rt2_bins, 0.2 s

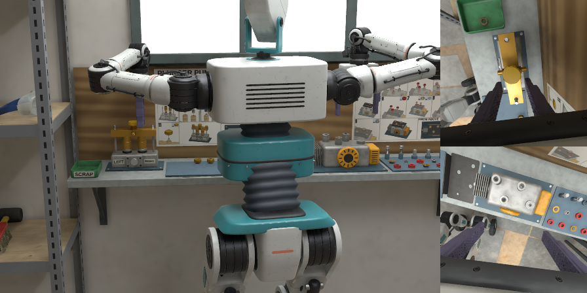R 311 -401 221, 0 0 -100, 0 -100 0, 128. L 532 338 167, 0 0 -100, 99 -13 0, 50. Base. Camera -1679 457 631, 95 -18 -25, -19 -98 -1

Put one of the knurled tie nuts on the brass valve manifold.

0 128 128 128 128 128 128 0 126 114 143 128 128 128 162 128 128 128
